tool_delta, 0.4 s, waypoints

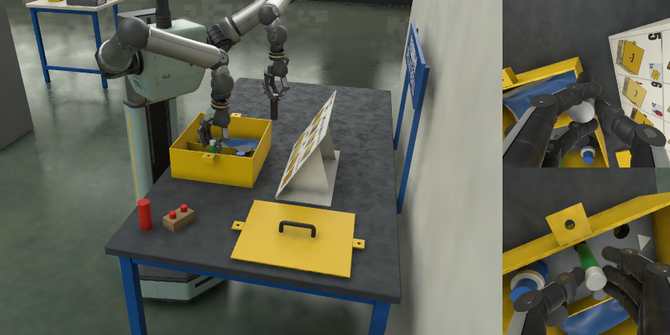R -124 768 1529, -14 99 8, -86 -16 49, 17, tips 0 -9 144, 23 26 146, 0 25 146, -23 26 146. L 101 674 1764, 0 100 -1, 83 -1 -56, 24, tips 0 17 144, 23 6 142, 0 -25 147, -23 8 142. Base. Camera 912, 0 49 87, 100 -1 0

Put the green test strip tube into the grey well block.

R500498505500500500485t500512494i500500500m500483495r500499500 L500500500500500500485t500488495i500500500m500521492r500500500 B500500500
